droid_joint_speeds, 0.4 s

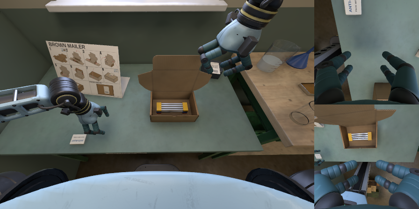R joints 134 54 -107 112 -55 91 -30, 395 -175 342, 0 14 -99, -5 -99 -14, 33, tips 19 -25 109, 19 25 109, -19 25 109, -19 -25 110. L joints 113 79 -126 139 -97 76 60, 326 253 108, 1 -3 -100, 100 1 1, 69, tips 19 42 131, 19 -43 131, -19 -42 131, -19 42 131. Torso joints 694. Base. Head 0 57. Camera 123 0 580, 54 0 -84, 0 -100 0

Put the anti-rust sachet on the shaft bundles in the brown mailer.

[0.00, 0.00, 0.00, -0.01, 0.00, 0.00, 0.00, 0.70, 0.000, 0.000, 0.000, 0.000, 0.000, 0.000, 0.000, 0.000, 0.000, 0.000, 0.000, 0.000, -0.22, 1.03, 0.33, -0.05, -0.17, 0.32, -0.98, 0.38, 0.000, 0.000, 0.000, 0.000, 0.000, 0.000, 0.000, 0.000, 0.000, 0.000, 0.000, 0.000, -0.002, 0.000, 0.000, 0.000, 0.00, 0.00]
